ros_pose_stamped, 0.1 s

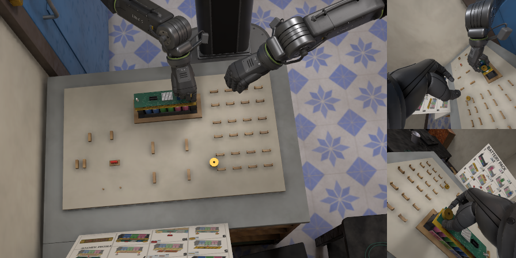R 426 -144 118, 0 0 -100, 99 13 0, 17, tips 13 18 105, 15 59 106, 6 38 58, -8 35 52, -18 33 47. L 483 -21 283, 12 -13 -98, -16 98 -15, 13, tips 12 -21 105, 13 -57 105, 6 -37 62, -8 -34 55, -18 -32 50. Base. Camera 961 -103 1364, -32 -3 -95, 7 100 -6
right_pose: {position: {x: 0.4265, y: -0.1439, z: 0.1177}, orientation: {x: 0.659, y: 0.752, z: -0.001, w: 0.002}}
right_gripper: {position: 0.0174}
right_thumb: {thumb_x: 0.0126, thumb_y: 0.0182, thumb_z: 0.1045}
right_index: {index_x: 0.0148, index_y: 0.0588, index_z: 0.1059}
right_middle: {middle_x: 0.0056, middle_y: 0.0378, middle_z: 0.0582}
right_ring: {ring_x: -0.0084, ring_y: 0.0348, ring_z: 0.0518}
right_little: {little_x: -0.0176, little_y: 0.0334, little_z: 0.0472}
left_pose: {position: {x: 0.4834, y: -0.0207, z: 0.2829}, orientation: {x: -0.085, y: 0.992, z: -0.071, w: 0.056}}
left_gripper: {position: 0.0134}
left_thumb: {thumb_x: 0.0124, thumb_y: -0.0210, thumb_z: 0.1049}
left_index: {index_x: 0.0126, index_y: -0.0573, index_z: 0.1051}
left_middle: {middle_x: 0.0057, middle_y: -0.0366, middle_z: 0.0620}
left_ring: {ring_x: -0.0080, ring_y: -0.0341, ring_z: 0.0554}
left_little: {little_x: -0.0176, little_y: -0.0325, little_z: 0.0503}
base: {forward: 0.0000, left: 0.0000, turn_left: 0.000}

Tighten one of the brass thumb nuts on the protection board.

right_pose: {position: {x: 0.4267, y: -0.1442, z: 0.1177}, orientation: {x: 0.659, y: 0.752, z: -0.001, w: 0.002}}
right_gripper: {position: 0.0101}
right_thumb: {thumb_x: -0.0024, thumb_y: 0.0242, thumb_z: 0.1045}
right_index: {index_x: 0.0288, index_y: 0.0528, index_z: 0.1059}
right_middle: {middle_x: 0.0056, middle_y: 0.0377, middle_z: 0.0574}
right_ring: {ring_x: -0.0084, ring_y: 0.0348, ring_z: 0.0517}
right_little: {little_x: -0.0172, little_y: 0.0334, little_z: 0.0474}
left_pose: {position: {x: 0.4835, y: -0.0210, z: 0.2829}, orientation: {x: -0.085, y: 0.992, z: -0.071, w: 0.056}}
left_gripper: {position: 0.0132}
left_thumb: {thumb_x: 0.0126, thumb_y: -0.0211, thumb_z: 0.1050}
left_index: {index_x: 0.0126, index_y: -0.0578, index_z: 0.1052}
left_middle: {middle_x: 0.0056, middle_y: -0.0366, middle_z: 0.0622}
left_ring: {ring_x: -0.0081, ring_y: -0.0342, ring_z: 0.0548}
left_little: {little_x: -0.0174, little_y: -0.0325, little_z: 0.0505}
base: {forward: 0.0000, left: 0.0001, turn_left: 0.000}
